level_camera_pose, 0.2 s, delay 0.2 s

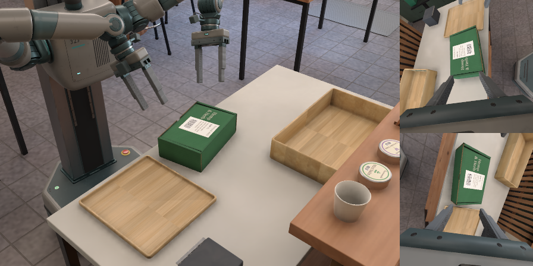R -148 731 1115, 46 85 -26, 73 -53 -43, 80. L 33 755 1302, 0 82 -57, -84 31 44, 77. Base. Camera 927, 0 61 80, 100 1 0
R463683529546585474573447457080 L508689575500582443416531544077 B500500500

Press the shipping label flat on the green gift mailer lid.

R462685530545585474573448457068
